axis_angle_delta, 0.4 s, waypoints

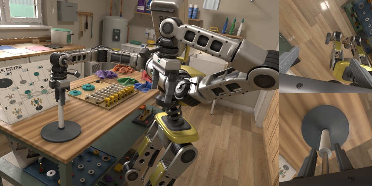R 542 -113 178, 0 0 -100, -47 89 0, 38. L 199 277 388, 0 0 -100, 0 -100 0, 110. Base. Camera 478 857 631, -31 -88 -37, -95 29 11

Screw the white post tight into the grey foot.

right position: 0.0 0.0 0.0; rotation: 0.01 0.06 -1.00 0.5; gripper: 0.6
